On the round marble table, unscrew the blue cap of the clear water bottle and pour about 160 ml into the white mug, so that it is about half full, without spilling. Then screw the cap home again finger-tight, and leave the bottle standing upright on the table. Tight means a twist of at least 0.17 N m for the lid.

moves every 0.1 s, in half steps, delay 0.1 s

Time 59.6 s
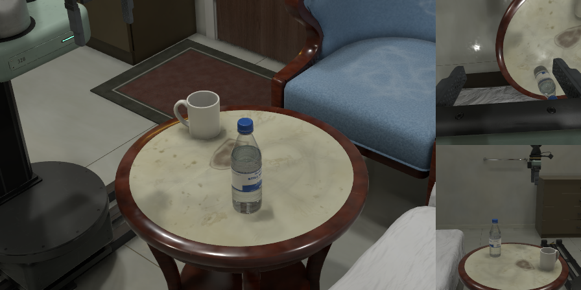C535 R442651560500600500567500575110e386555620

hold
R516502496500508500500
R543506490500520500500
R571514484500540500500
R591520478500560500500
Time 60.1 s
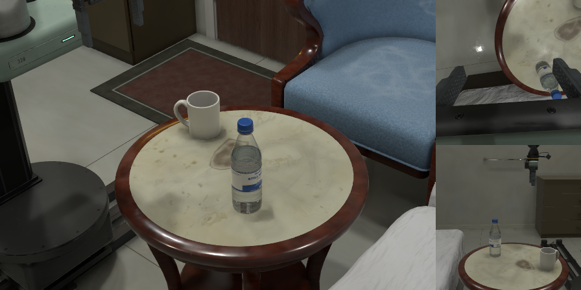C535 R448652559500600500575500567110e389556618

R598526474500570500500
R592530477500576500500
R583530482499578498500
R577530483499576498500
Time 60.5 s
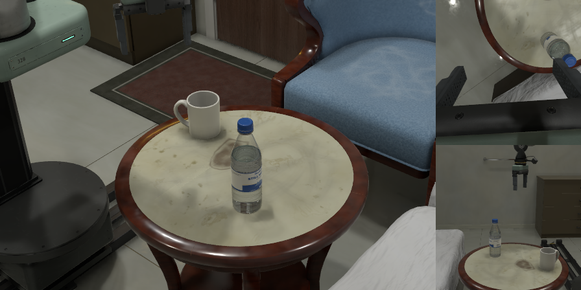C535 R468658554499600501598500518110e405564611

R572530481499576498500
R567532482500578500500
R564532483500578500500
R560534485499576498500
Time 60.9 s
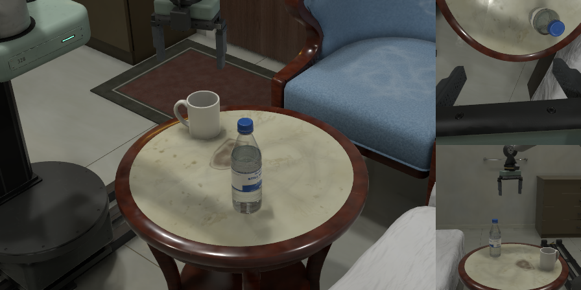C535 R484665550499600501592501460110e419575607

R557536487497576499500
R555538488497576499500
R555542488499576498500
R550544487500578500500
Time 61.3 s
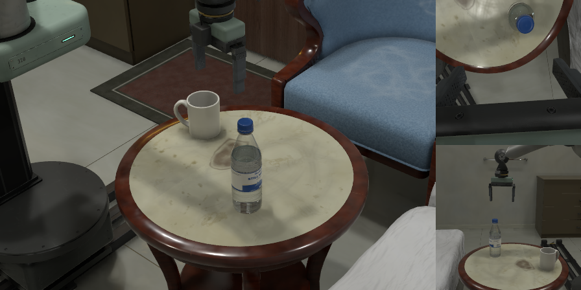C535 R497673547500600500555500416110e431588606

R542544489500572500500
R535544493499562498500
R526536493499550498500
R518532495500536500500
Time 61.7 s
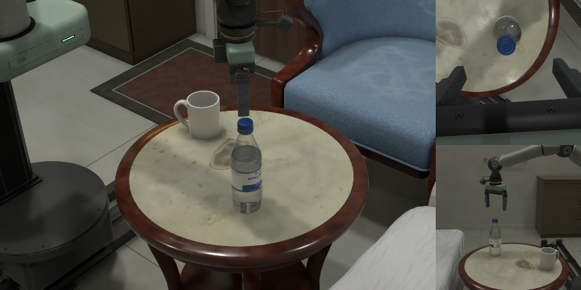C535 R505683545500600500506500400110e440601604

R508520498500522500500
R503508501
hold
hold
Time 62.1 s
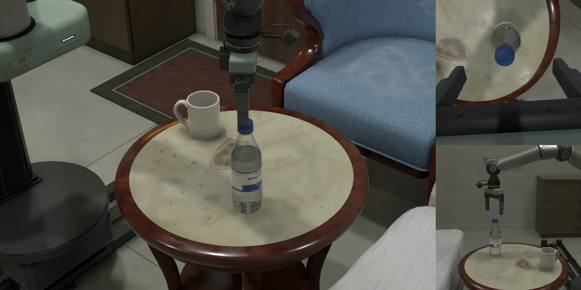C535 R507686544500600500492500400110e442606603

R500514504499500498460
R500528509499500498460
R500540509500500500460
R500544504500500500478
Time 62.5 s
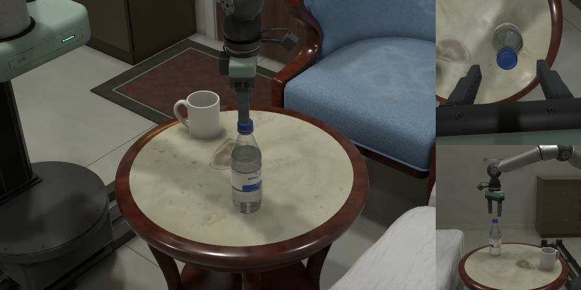C535 R507690546500600500492500400057e443606604

R501538502
R500526500
R500514500
hold
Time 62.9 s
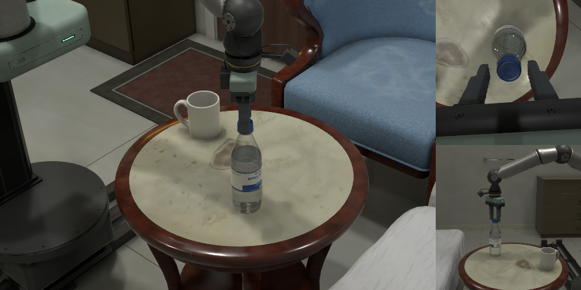C535 R507698546500600500492500400047e444609604

R500500500
R499500498500500500460
R500500500500500500460
R500500500500500500460
R500500500500500500490
